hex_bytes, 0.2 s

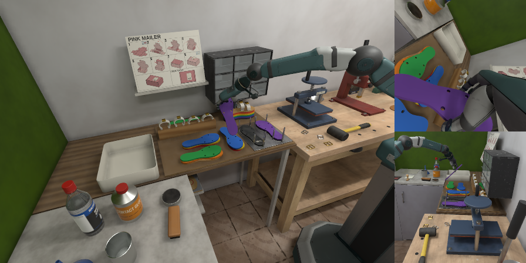R 123 431 897, -1 90 43, -100 0 -3, 47, tips 16 3 125, 15 86 126, 6 45 63. Base. Camera 1581, -3 54 84, 100 6 0

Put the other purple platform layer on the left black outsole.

800800800800800800A8D80080080080080080080080080055C7FF808
